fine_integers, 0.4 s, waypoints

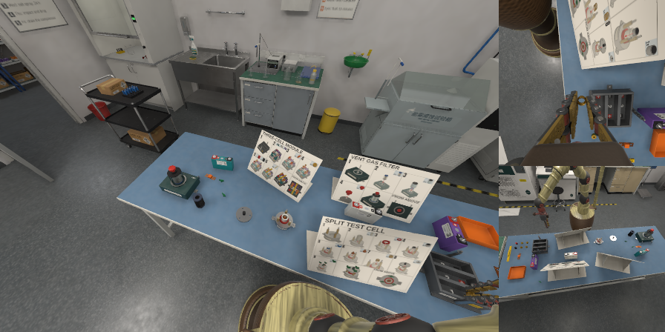R 260 -502 237, -1 -1 -100, 99 -14 -1, 17. Base. Camera 50 203 919, 65 15 -75, 22 -97 0
26020,-50178,23718,23665,20563,-236,1700,0,0,0

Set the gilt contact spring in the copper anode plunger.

31259,-36286,29073,23731,20641,-92,1319,-2,11,1
